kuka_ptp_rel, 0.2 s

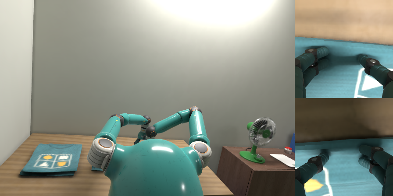R joints 141 52 -106 128 102 -62 11, 362 -53 28, -1 0 -100, 6 100 0, 50, tips 0 -34 145, 12 33 146, -12 33 146. L joints 128 20 -95 51 -70 81 -38, 594 -68 27, -1 0 -100, -6 -100 0, 50, tips 0 34 145, 12 -33 147, -12 -33 147. Torso joints 356. Base. Camera -681 251 669, 96 -23 -18, -21 -97 14

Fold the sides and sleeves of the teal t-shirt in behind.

R: PTP_REL {A1 -0.25, A2 -0.14, A3 -0.17, A4 0.02, A5 -0.42, A6 0.19, A7 0.21}
L: PTP_REL {A1 -0.24, A2 -0.07, A3 -0.08, A4 0.04, A5 -0.13, A6 -0.26, A7 0.05}
L: GRIP(50.0)
